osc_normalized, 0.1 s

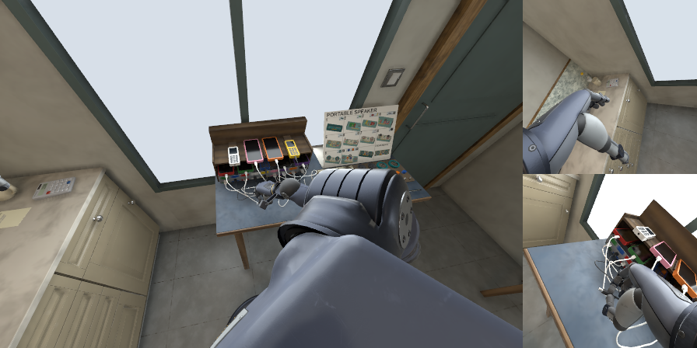R 351 -394 75, 6 7 -100, 98 -21 5, 0, tips 18 38 105, 19 55 108, 7 45 62, -10 42 56, -22 42 51. L 607 60 520, 0 0 -100, -100 0 0, 96, tips 15 12 123, 21 -106 124, 4 -106 125, -13 -107 122, -28 -104 102. Base. Head -53 50. Camera 96 -61 757, 39 -51 -76, -79 -61 0

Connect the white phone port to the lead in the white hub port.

[0.055, -0.006, 0.057, -0.002, 0.003, -0.197, 1.00, 0.000, 0.000, 0.000, 0.000, 0.000, 0.000, 0.000, 0.000, 0.000, 0.000, 0.000, 0.000, 0.000, 0.000, 0.000, 0.000, 0.000, 0.000, 0.000, 0.000, 0.000, -1.00, 0.000, 0.000, 0.000, 0.000, 0.000, 0.000, 0.000, 0.000, 0.000, 0.000, 0.000, 0.000, 0.000, 0.000, 0.000, 0.000, 0.000, 0.000, 0.000, 0.000]
